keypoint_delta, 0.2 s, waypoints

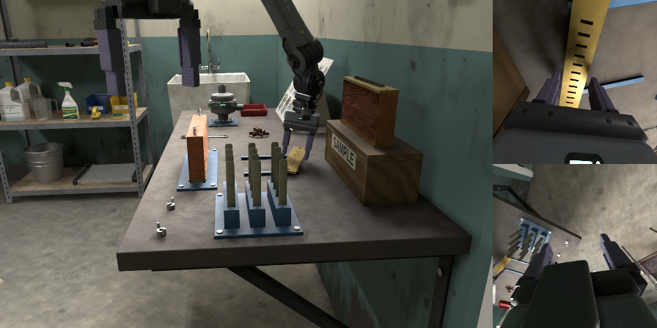R -114 59 496, 0 100 0, -73 0 -68, 94. L 139 346 1096, -16 99 -1, -95 -15 26, 55. Base. Camera 374, -1 33 95, 100 2 0

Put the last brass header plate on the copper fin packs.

R500500500 L499507500502501501502501501 B500500500
